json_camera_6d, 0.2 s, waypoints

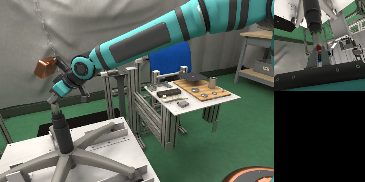R -327 33 637, -73 53 42, -20 43 -88, 12. Base. Camera 471, -3 -90 -43
{"arm": {"position": [-0.327, 0.033, 0.637], "rotation": [0.650, 0.731, 0.207, -0.200, 0.428, -0.881], "gripper": 0.012}, "base": [0.000, 0.000, 0.000]}

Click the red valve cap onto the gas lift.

{"arm": {"position": [-0.326, 0.038, 0.639], "rotation": [0.651, 0.730, 0.207, -0.200, 0.428, -0.881], "gripper": 0.000}, "base": [-0.001, -0.001, 0.000]}
